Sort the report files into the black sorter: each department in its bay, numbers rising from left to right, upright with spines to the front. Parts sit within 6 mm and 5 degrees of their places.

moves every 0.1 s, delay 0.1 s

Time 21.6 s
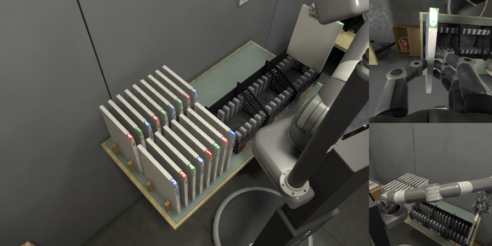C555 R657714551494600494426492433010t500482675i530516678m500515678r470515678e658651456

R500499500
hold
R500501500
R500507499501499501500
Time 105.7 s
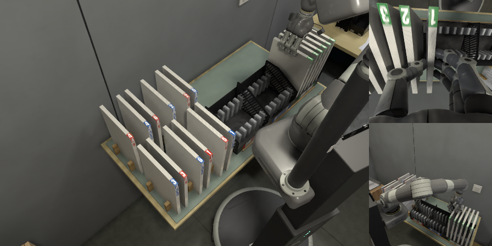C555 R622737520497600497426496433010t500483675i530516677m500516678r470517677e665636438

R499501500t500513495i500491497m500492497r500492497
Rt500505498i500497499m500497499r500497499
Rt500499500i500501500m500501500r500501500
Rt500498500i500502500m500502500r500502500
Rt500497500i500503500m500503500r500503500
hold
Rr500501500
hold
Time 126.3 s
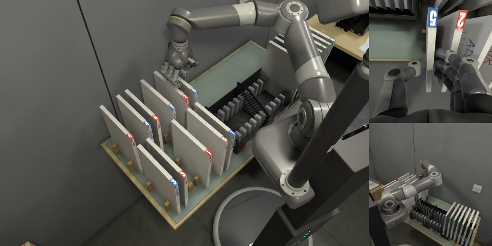C555 R490738475495600496426493433021t500476676i530521678m500521678r470521678e592668480

R502505501t500505500i500495500m500495500r500494500
Rt500505500i500495500m500495500r500494500
Rt500502500i500495500m500498500r500495500
Rt500504498i500499499m500498499r500498499
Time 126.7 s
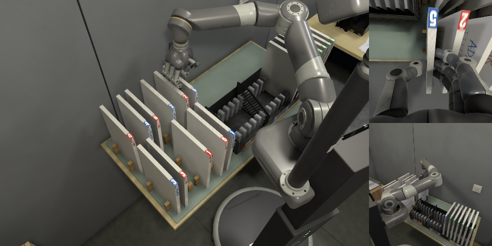C555 R491739475495600496426493433013t500480676i530516678m500516678r470516679e593668480

Rt500512495i500495497m500494497r500495497
Rt500520491i500492496m500491496r500491496
Rt500522490i500490496m500489496r500489496
Rr500489496
R500499500i500490496
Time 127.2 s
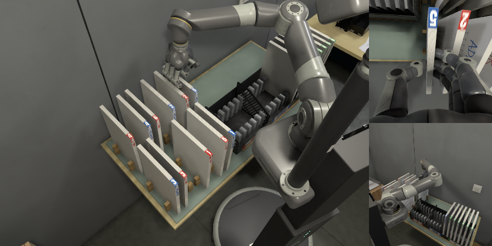C555 R491739475495600496426493433010t500482675i530515677m500515678r470515678e593668480

R499494500e500500500
R499488499
R499478499
R499470499500500501500
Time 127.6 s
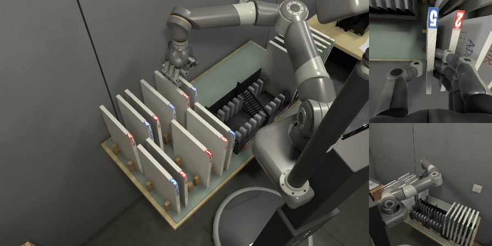C555 R490736475495600496426494433010t500482675i530515677m500515678r470515678e593668480

R499472499e500488496
R500480499
R500490500
R500496500
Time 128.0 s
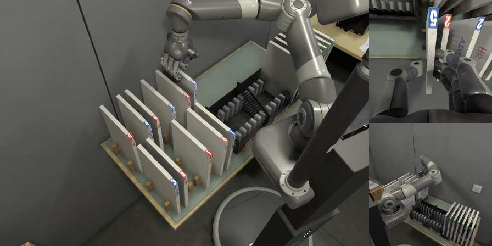C555 R490726475494600496426493433010t500482675i530515677m500515678r470515678e593663478

hold
hold
R501486500499500500500
R501472500
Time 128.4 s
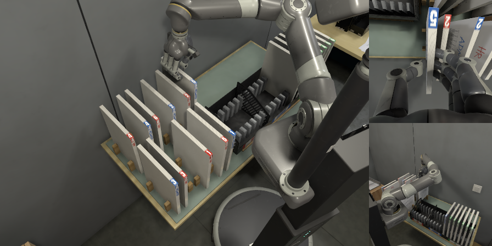C555 R490725475494600496426493433010t500482675i530515677m500515678r470515678e593662478

R502459500e499479492
R503453500e500476490
R506449501e502473488
R512449503e506472487
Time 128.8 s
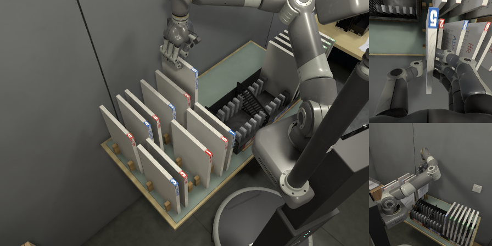C555 R491707475494600495426492433010t500482675i530515677m500515678r470515678e593653475

R522456505
R532467508
R543480511e537489494
R552489513e546496496
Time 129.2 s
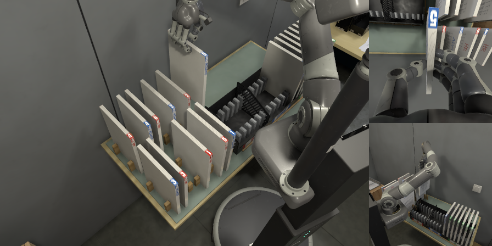C555 R502690478493600495426492433010t500482675i530515677m500515678r470515678e600643470

R558497515e553499495
R562501515e555500492
R563503515499500499500e555501488
R562503515e552502484
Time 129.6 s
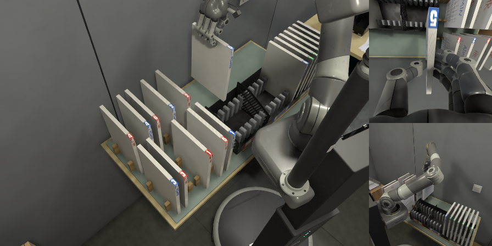C555 R527689484493600495426492433010t500482675i530515677m500515678r470515678e623642468

R562503516e550503481
R563503516e548502478
R563503516e545501475
R563503516e541502473
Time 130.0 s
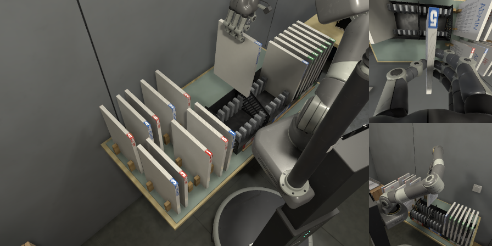C555 R555691491493600495426491433010t500482675i530515677m500515678r470515678e646644460

R562504516e538502472
R562504516e534501471
R562504516e530500471
R561505515e526500472
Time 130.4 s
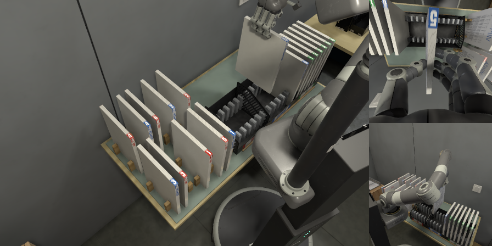C555 R582692498493600495426491433010t500482675i530515677m500515678r470515678e664645448

R556509514e522502475
R549514513e519506480
R538521510
R527525507
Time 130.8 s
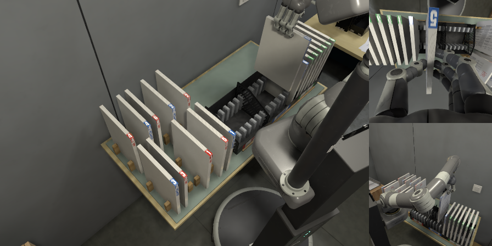C555 R605697504493600495426491433010t500482675i530515677m500515678r470515678e674647437

R515524504
R507520502
R503513501
R501506500
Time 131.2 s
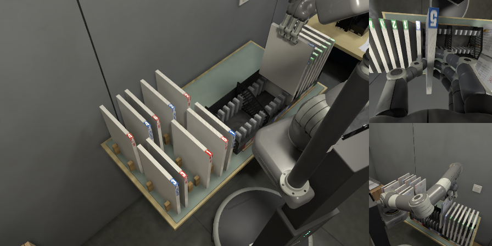C555 R611708506494600494426492433010t500482675i530515677m500515678r470515678e678652435

hold
R499500499
hold
hold
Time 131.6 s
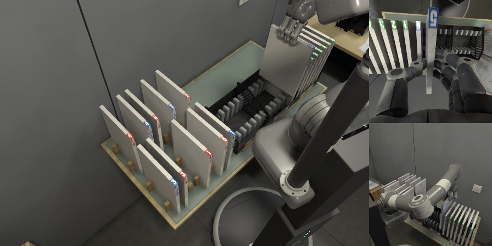C555 R611709506494600495426492433010t500482675i530515677m500515678r470515678e679653435

R499503501e502507503
R498507501500499500500e502509504
R496509502e500507505
R495509503e499505505
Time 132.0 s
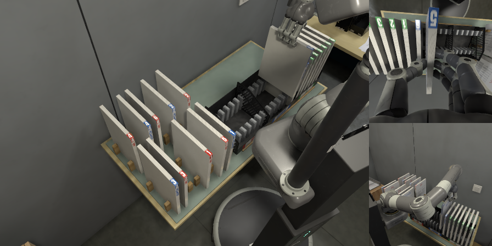C555 R611711506494600495427492432010t500482675i530515677m500515678r470515678e679655436

R495510503e500506505
R497509502e501506503
R499505501e501503501
Re501501499
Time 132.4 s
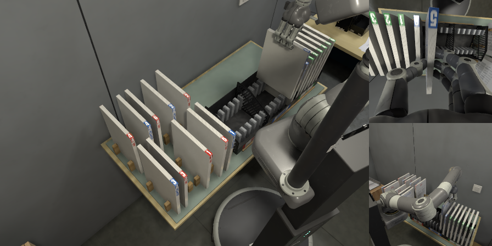C555 R609716507494600494427492432010t500482675i530515677m500515678r470515678e679658438

hold
hold
R500507500501500501500
R500516500501500502500
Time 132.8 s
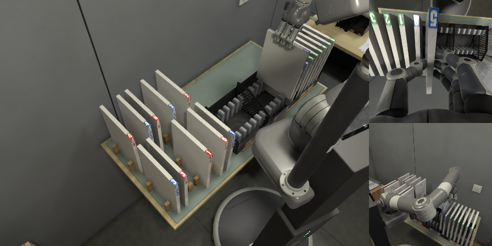C555 R609716507494600495427492432010t500482675i530515677m500515678r470515678e679658438

R501525500
R501531500
R498532498e505521504
R496530496501500499500
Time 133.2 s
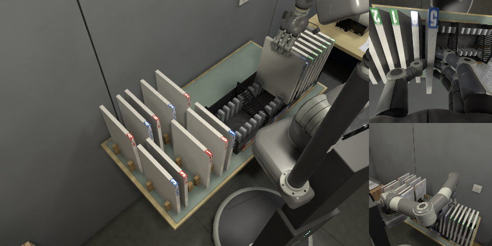C555 R609728507493600495427491432010t500482675i530515677m500515678r470515678e682664439

R497522497501500498500
R498514498
R499507499
R500504499
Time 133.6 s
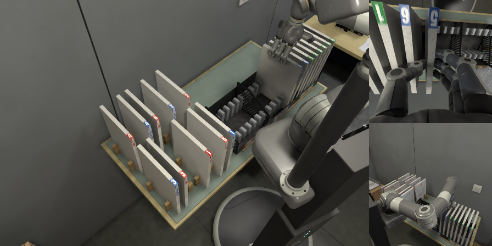C555 R608737507494600496427493432010t500482675i530515677m500515678r470515678e683670440

hold
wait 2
R500502499t500510496i500495498m500494498r500494498
Rt500499500i500499500m500499500r500499500
Rt500498500i500501500m500502500r500502500
